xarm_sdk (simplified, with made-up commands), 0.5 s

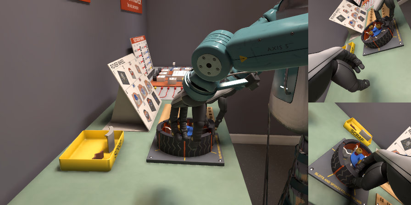R 348 51 78, 0 0 -100, 100 -7 0, 7, tips 15 37 124, 24 58 125, 7 60 125. L 426 331 141, 0 0 -100, -56 83 0, 30, tips 15 -24 124, 24 -69 125, 6 -69 125. Base. Camera 421 888 387, 13 -95 -27, -99 -13 -2
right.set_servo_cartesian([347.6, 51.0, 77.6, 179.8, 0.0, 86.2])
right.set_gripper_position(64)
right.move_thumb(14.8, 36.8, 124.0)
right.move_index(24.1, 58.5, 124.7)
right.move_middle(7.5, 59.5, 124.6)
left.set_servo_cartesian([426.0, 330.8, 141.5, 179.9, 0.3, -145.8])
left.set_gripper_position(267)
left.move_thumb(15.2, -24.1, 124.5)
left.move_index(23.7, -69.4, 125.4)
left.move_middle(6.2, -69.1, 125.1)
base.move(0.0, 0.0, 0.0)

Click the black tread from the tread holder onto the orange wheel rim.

right.set_servo_cartesian([347.4, 51.2, 65.1, 178.1, -0.3, 86.3])
right.set_gripper_position(0)
right.move_thumb(19.9, 70.3, 107.8)
right.move_index(20.8, 42.4, 117.7)
right.move_middle(5.3, 44.1, 116.2)
left.set_servo_cartesian([426.4, 330.8, 141.2, 179.9, 0.2, -145.8])
left.set_gripper_position(271)
left.move_thumb(15.4, -23.6, 124.3)
left.move_index(23.3, -69.4, 125.3)
left.move_middle(5.5, -69.2, 125.1)
base.move(0.2, -0.1, 0.0)
